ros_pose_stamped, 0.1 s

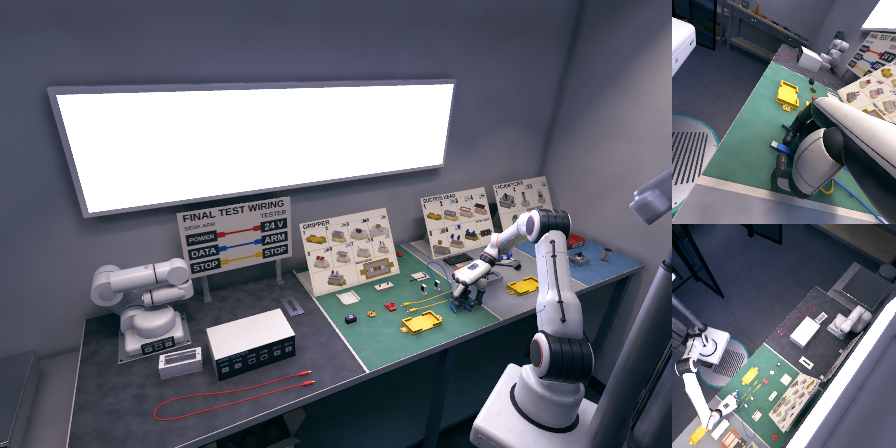R 414 -326 -1, -10 23 -97, 54 83 14, 7, tips 25 47 153, 25 88 156, 9 61 105, -14 57 94, -30 56 84. Base. Camera 27 937 921, 59 -69 -42, -76 -65 2
pose: {position: {x: 0.4143, y: -0.3259, z: -0.0008}, orientation: {x: -0.273, y: -0.954, z: -0.095, w: 0.080}}
gripper: {position: 0.0066}
thumb: {thumb_x: 0.0251, thumb_y: 0.0467, thumb_z: 0.1535}
index: {index_x: 0.0254, index_y: 0.0876, index_z: 0.1565}
middle: {middle_x: 0.0090, middle_y: 0.0614, middle_z: 0.1055}
ring: {ring_x: -0.0140, ring_y: 0.0570, ring_z: 0.0937}
little: {little_x: -0.0303, little_y: 0.0557, little_z: 0.0845}
base: {forward: 0.0000, left: 0.0000, turn_left: 0.000}

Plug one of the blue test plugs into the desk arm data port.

pose: {position: {x: 0.4140, y: -0.3252, z: -0.0029}, orientation: {x: -0.272, y: -0.954, z: -0.096, w: 0.080}}
gripper: {position: 0.0010}
thumb: {thumb_x: 0.0241, thumb_y: 0.0507, thumb_z: 0.1545}
index: {index_x: 0.0254, index_y: 0.0826, index_z: 0.1565}
middle: {middle_x: 0.0088, middle_y: 0.0614, middle_z: 0.1049}
ring: {ring_x: -0.0141, ring_y: 0.0571, ring_z: 0.0934}
little: {little_x: -0.0300, little_y: 0.0558, little_z: 0.0845}
